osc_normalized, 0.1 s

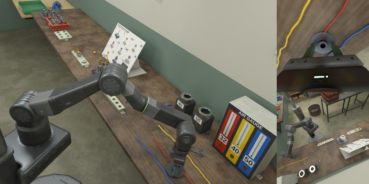R 254 -674 20, 0 0 -100, -98 -21 0, 56. Base. Camera -437 -747 911, 74 33 -58, 45 -89 8

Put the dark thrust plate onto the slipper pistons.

[0.002, 0.001, 0.004, 0.000, 0.000, 0.000, 0.70, 0.000, 0.000, 0.000]
